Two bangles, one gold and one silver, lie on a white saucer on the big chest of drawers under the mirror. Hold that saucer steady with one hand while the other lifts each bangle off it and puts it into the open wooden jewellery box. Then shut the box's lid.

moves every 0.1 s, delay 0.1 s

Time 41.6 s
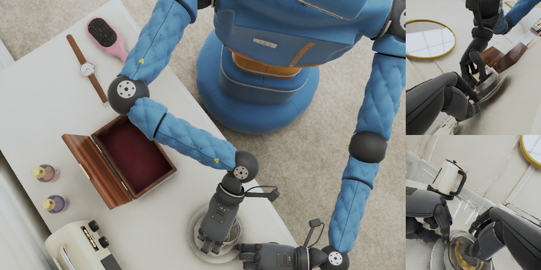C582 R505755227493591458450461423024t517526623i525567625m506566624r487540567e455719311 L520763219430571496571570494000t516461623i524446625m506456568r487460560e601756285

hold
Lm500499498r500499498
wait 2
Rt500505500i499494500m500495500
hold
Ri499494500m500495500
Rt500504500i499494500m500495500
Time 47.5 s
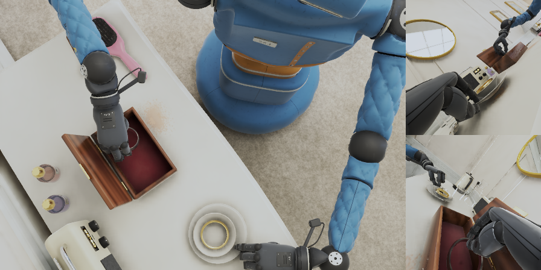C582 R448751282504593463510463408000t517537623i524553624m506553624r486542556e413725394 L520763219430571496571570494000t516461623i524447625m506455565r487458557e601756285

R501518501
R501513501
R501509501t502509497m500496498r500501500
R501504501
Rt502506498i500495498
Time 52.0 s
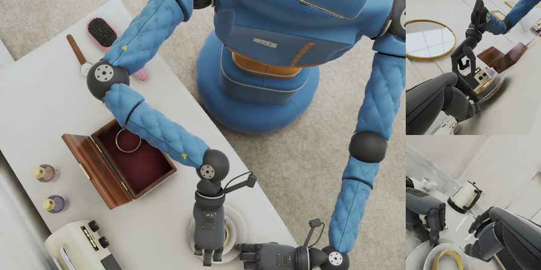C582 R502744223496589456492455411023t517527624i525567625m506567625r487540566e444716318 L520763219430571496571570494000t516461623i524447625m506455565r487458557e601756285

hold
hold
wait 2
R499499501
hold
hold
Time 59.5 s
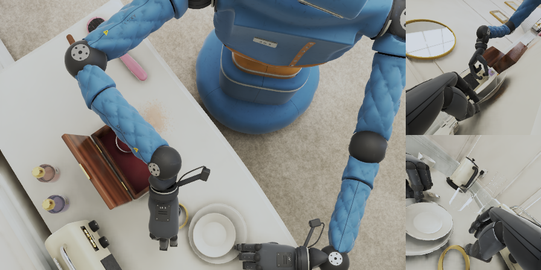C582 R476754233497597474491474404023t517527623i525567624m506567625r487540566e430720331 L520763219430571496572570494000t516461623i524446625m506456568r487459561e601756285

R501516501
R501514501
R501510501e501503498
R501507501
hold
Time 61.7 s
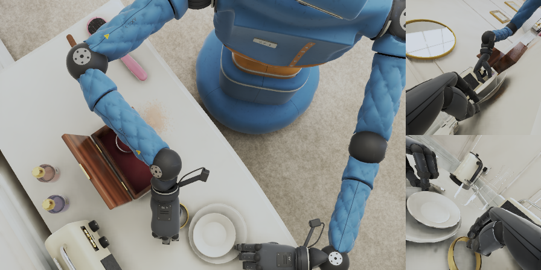C582 R476764233498597474492474404001t517537624i524556625m506554625r487540566e430724331 L520763219430571496572570494000t516461623i524446625m506456568r487459561e601756285

Rt501509497m500495498r500500497
Rt501507498i500496499m500496498
Rr500500497
Rr500500497
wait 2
Rr500501499
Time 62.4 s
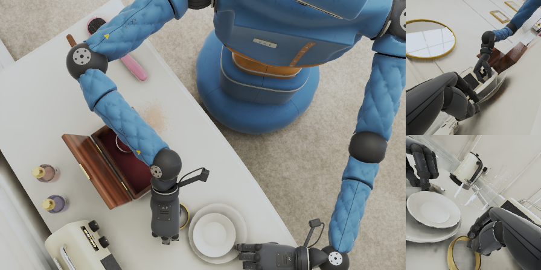C582 R476764233498597474492474404000t517538624i524556625m506553625r487540559e430724331 L520763219430571496572570494000t516461623i524446625m506456568r487459561e601756285

R501498500
hold
Rr500501499
hold
R501497501
R501491501
R501483501
R501473501499500501500
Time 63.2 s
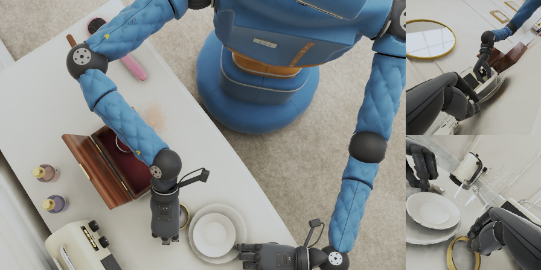C582 R476762233498597474492474404000t517538624i524556625m506553625r487542557e430724331 L520763219430571496572570494000t516461623i524446625m506456568r487459561e601756285

R501466502
R499460507500501500500
R496457513500502500500t500508498m500497500e498480506
R491463525499506501500
R485474537499510501500
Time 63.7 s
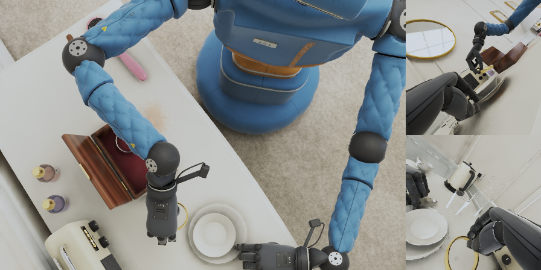C582 R475744235497596474491473404000t517538624i524556625m506553625r487542557e429716333 L520763219430571496571570494000t516461623i524446625m506456568r487459561e601756285

R481486542499512501500
R479493542498512500500t500510497i500495499m500496498r500501499
R479498538498511500500t501511496i500495498
R479501534499510501500m500496497
R481503528500508501500
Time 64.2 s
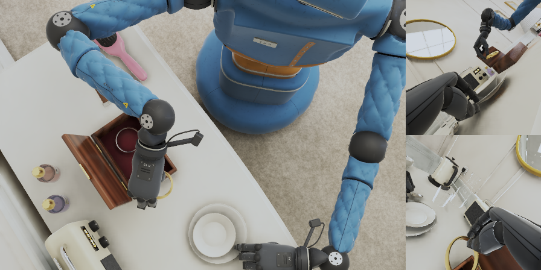C582 R465737256491595471472470409000t516538624i524556625m506553625r486543556e421714347 L520763219430571496571570494000t516461623i524446625m506456568r487459561e601756285

R484503523500507500500e491501520
R488502519500505500500t501509497m500496499
R491501514500504500500t500507498i500496499m500497499
R495500508
hold
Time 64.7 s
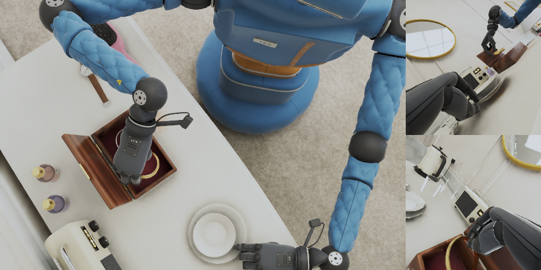C582 R456739267487595471462469413000t516538624i524556624m506553625r486543556e416715358 L520763219430571496572570494000t516462623i524446625m506456568r487459561e601756285

hold
hold
R501506501500501501500
R501514502
R501521503500501500500
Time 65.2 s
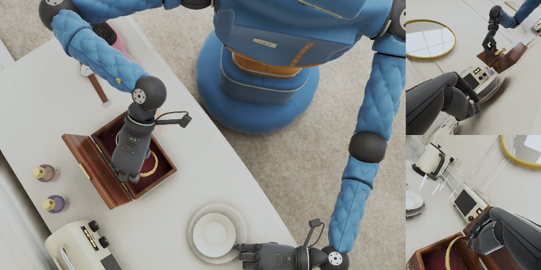C582 R456740268487595472461469414000t516538624i524556625m506553625r486543556e416716358 L520763219430571496572570494000t516462623i524446625m506456568r487459561e601756285

R501525503
R501526502500501500500 Lt502496499m500501501
R501525501
R501522501
R501518501
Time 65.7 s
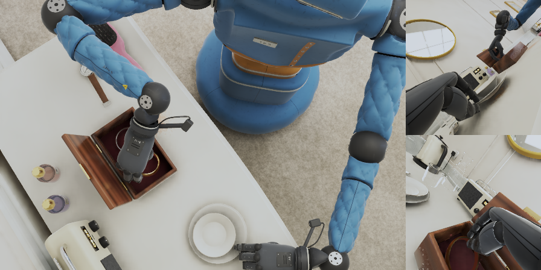C582 R456753269486595472459469414000t516538624i524555625m506553625r486543556e415721359 L520763219430571496572570494000t517462623i524446625m506456568r487459561e601756285

R501513501
R501509501
R501504501
hold
hold
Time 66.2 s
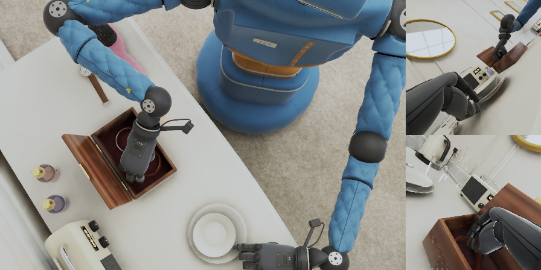C582 R456761269486595472459469414000t516538624i524556625m506553625r486543556e415724359 L520763219430571496572570494000t517462623i524446625m506456569r487459561e601756285

hold
Rt501504499i500498499m500498499 Lt500498500i500501500
Rt500499500i500499500m500499500 Lt499500500i500501500
Ri500501500m500501500 Lt500501500i500499500
Rt500498500i500502500m500502500 Lt500502500i500498500
Rt500498500i500503500m500503500 Lt500502500i500497500
Rt500497500i500503500m500503500 Lt500503500i500497500
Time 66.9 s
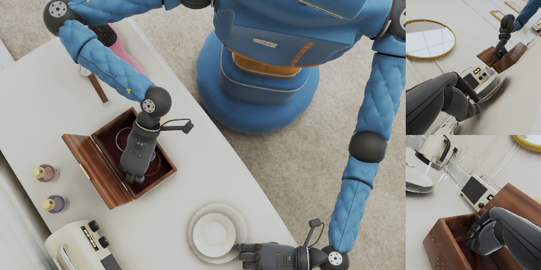C582 R456761269486595472459469414004t516536624i524558625m506555626r486543556e415724359 L520763219430571496572570494000t517464624i524445625m506456569r487459561e601756285

Rt500492500i501508500m500509499r500498504 Lt500506500i500493500m500500502r500501502
Rt501490500i501509500m500512499r500497506 Lt500506500m500500504r500501504
Rt501489500r500497507 Lt500507500m500500505r500501504
Rt501490500r500499506 Lt500507500r500500503
R500500500t500491500r500500504 Lt500507500r500500502
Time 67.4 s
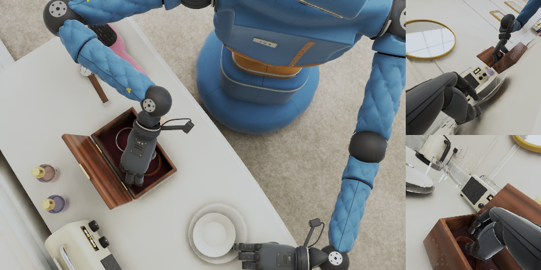C582 R456761269486595472459469414022t517528623i525568625m506565624r487540563e415724359 L520763219430571496572570494003t517467623i525438625m506457573r487460565e601756285

Rm500505501 Lt500507501i500499500m500500501
Rt500493501r500500501 Li500498500
Rm500506501r500500501 Lt500507502
R500496500
R500489500m500507501e501493498
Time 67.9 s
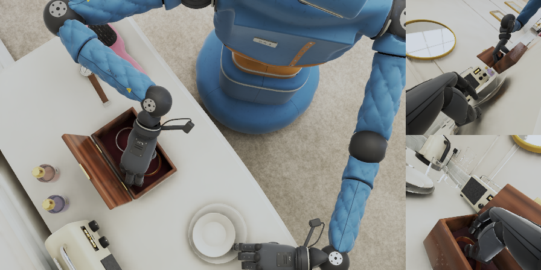C582 R456761269486595472459468414025t517525623i525568625m506566624r487540566e415724359 L520763219430571496571570494006t517469623i525437625m506457574r487460566e601756285

R500478500t500497501 L503499502t500507502
R500468500t500504500m500504501 L506495502
R500461501t500505500 L511491502t499507502
R500453502t500505500m500498500 L515486502t499505501i500501500
R499451504500503500500m500496500 L516479502t500499500
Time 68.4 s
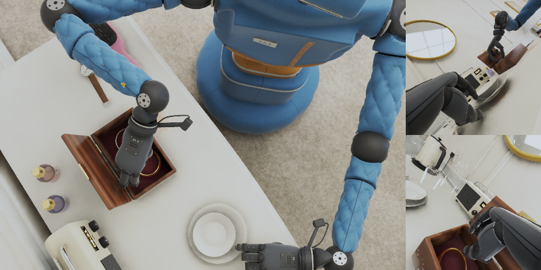C582 R455746269486595472459469414030t517524624i525568625m506572625r487540567e416719359 L523760219430572496572569494012t517475625i525436625m506457574r487460566e603756285

R497455506500508500500e506480490 L516473502t500495499
R494461508500513501500 L515469500
R492464509499516501500 L514468499
R491466510499518501500 L512468500
R490467510499518501500 L511471500
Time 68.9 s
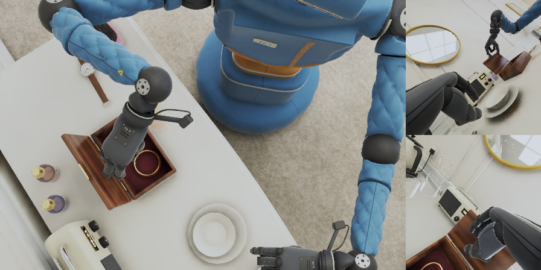C582 R452726272481595474445468423026t517526624i525568625m506568625r487540567e418710355 L530748219430572496572569494008t517471624i525437625m506457574r487460566e608753282

R489469508499518501500e511480488 L510476500
R488473506499518501500e512476491 L508479500
R484477500500514501500e509479496 L507482500
R477481493500508501500e504485503 L506486501
R473486488e501493504 L504491501
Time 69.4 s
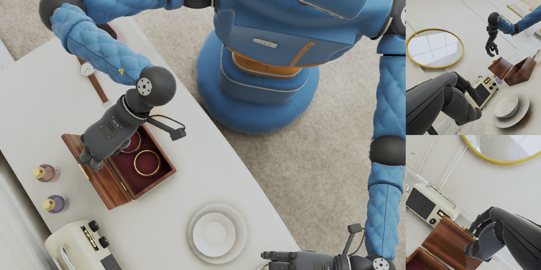C582 R443710274473594481423467445026t517526624i525568625m506568625r487540567e423699351 L534735218430571496572570494008t517471624i525437625m506457574r487460566e610746280

R473492486 L502495501
R478496486
R483497489
R490497493
hold
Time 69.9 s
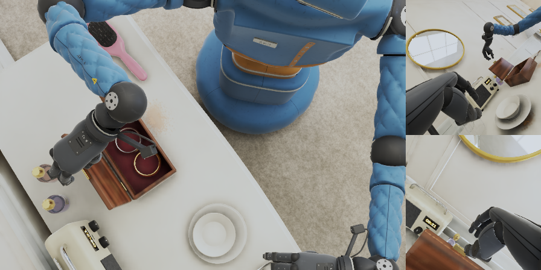C582 R432707268472594481423466446026t517526624i525568625m506568625r487540567e423698352 L535733218430571496572570494008t517471624i525437625m506457574r487460566e610745280

hold
hold
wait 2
L502499502
hold
hold
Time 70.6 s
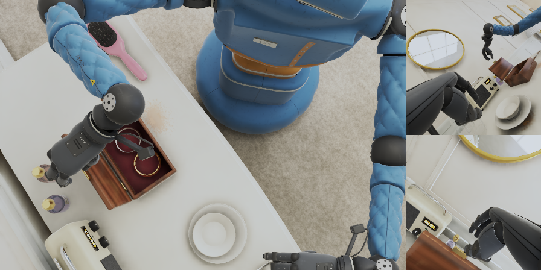C582 R431707267472594481423466446026t517526624i525568625m506568625r487540567e423698352 L535733218430571496572570494008t517471624i525437625m506457574r487460566e610745280

hold
R501503502
R502508502
R503512503
R503515503
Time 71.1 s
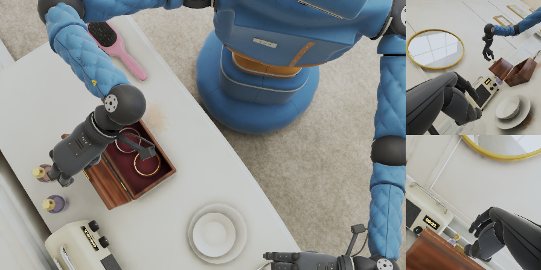C582 R431710267472594481423466446026t517526624i525568625m506568625r487540567e423699352 L535733218430571496572570494008t517471624i525437625m506457574r487460566e611745280

R503516503
R504515503
R503512503
R503509503
R507504505499500500500
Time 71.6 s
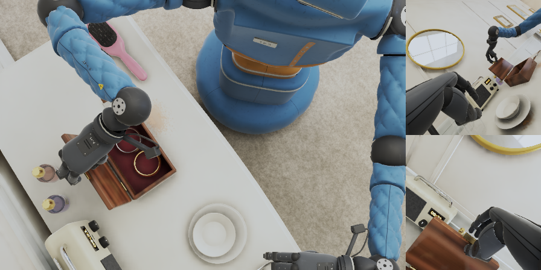C582 R432719268472594481423466446026t517526624i525568625m506568625r487540567e421703353 L535733218430571496572570494008t517471624i525437625m506457574r487460566e611745280

R512499508498500501500e502496499
R516496512498500503500
R520496514498500504500
R525499517497501504500
R528502519497502504500e506492492
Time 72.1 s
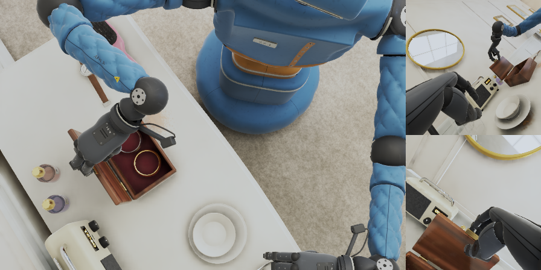C582 R439719273468592477424460448026t517526624i525568625m506568625r487540567e421702354 L535733218430571496572570494008t517471624i525437625m506457574r487460566e611746280

R529506519497504505500e512478492
R529509519498507505500m500499499e519462493
R527512519498509505500e527454492
R525514518498509505500e533455489
R522519517498509505500e536462484
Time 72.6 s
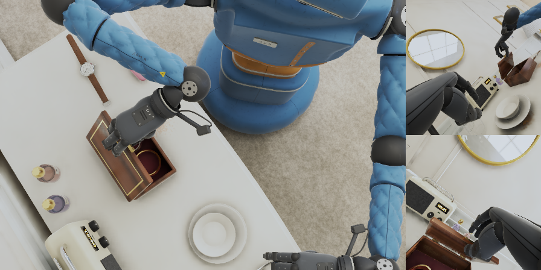C582 R454724283456587476424450459026t517525624i525568625m506567624r487540567e429687351 L535733218430571496572570494008t517471624i525437625m506457574r487460566e610745280

R519522515497509505500e539470479
R517524513498508505500e539478475
R514524510498508504500t500500499e537487473
R510523508498507504500e533495473
R508521506499506504500e527501475
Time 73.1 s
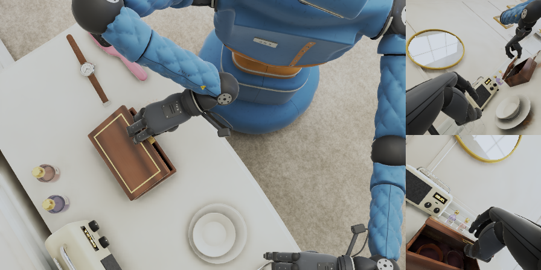C582 R462737290445581480423441473026t517525624i525568625m506567624r487540567e449672340 L535733218430571496572570494008t517471624i525437625m506457574r487460566e610745280

R506517504500505503500t499501500e522504479
R504514503499504502500e517505483
R503511502499503501500e512505486
R502509502500502501500e510505489 L500498502
R501507502500501501500e509503492
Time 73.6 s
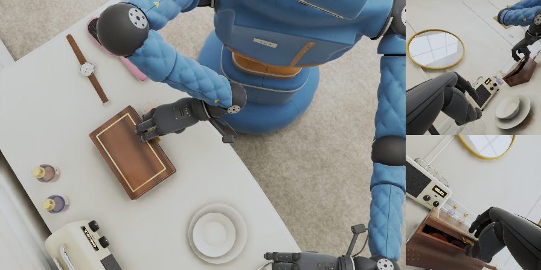C582 R464745291440578483425437480026t516525624i525568625m506567624r487540567e460673330 L535733218430571496572570494008t517471624i525437625m506457574r487460566e611745280

R501505501t501501500e509500495
R501502501500500501500t501502500e510498497
R500501501e509498498
R500502501e506500497
R500501501
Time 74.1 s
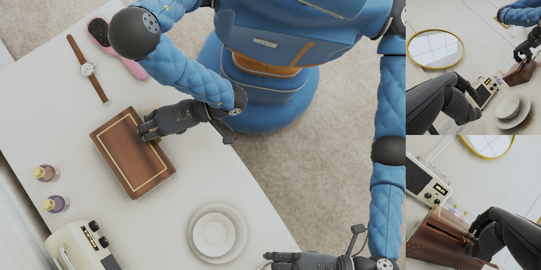C582 R464749291438577484426436480026t517526624i525568625m506567624r487540567e466672328 L535733218430571496572570494008t517471624i525437625m506457574r487460566e610745280

R500501501
R501501501
R501501501
hold
R500500501
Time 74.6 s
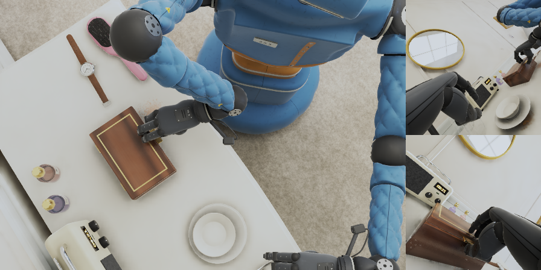C582 R465750292438577484426436480026t517526624i525568625m506568624r487540567e466673327 L535733218430571496572570494008t517471624i525437625m506457574r487460566e610745280

R500501501
R500502501
R499502501m500500501
R499502501500500500500t500499500
Rm500499501
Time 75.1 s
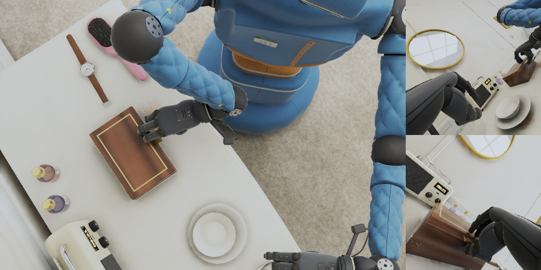C582 R465750292438576484426436480026t517526624i525568625m506569624r487540567e467673326 L535733218430571496571570494008t517471624i525437625m506457574r487460566e610745280

hold
hold
R504503505
R511503510500500498500m500498501
R516497514500500497500m500495499
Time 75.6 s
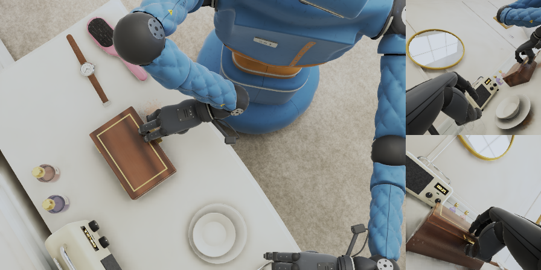C582 R466750292437576483426435481028t517525624i525569625m506571626r487540567e468674326 L535733218430571496571570494008t517471624i525437625m506457574r487460566e610745280

R517487515500500496500
R513473511501500495500i500498500m500494498e505476523
R507463507502500493500i500499500m500499499e498469536
R504461504502500493500m500501500e489476536
R502465503502500494500m500502500
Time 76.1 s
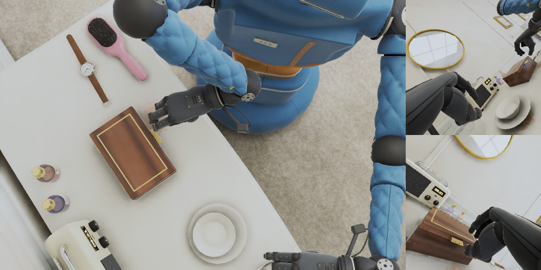C582 R473739298445582485421443479025t517525624i525568625m506566624r487540567e469664335 L535733218430571496571570494008t517471624i525437625m506457574r487460566e610745280

R502471503502500495500
R502475503501500496500e485499514
R502480502500500497500e487501508
R501484502500500497500
R501490502
